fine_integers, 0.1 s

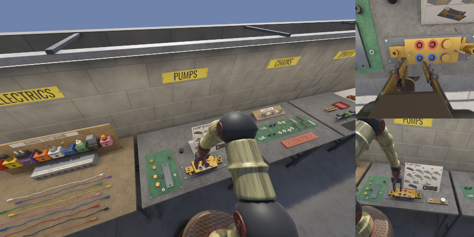R 502 51 131, 0 -1 -100, 35 -94 1, 44. Base. Camera 61 198 1058, 72 5 -69, 7 -100 0
50180,5132,13120,30812,5611,-19,4393,0,0,0

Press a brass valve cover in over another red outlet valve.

48046,10414,12757,30905,5641,-30,4393,0,-6,2
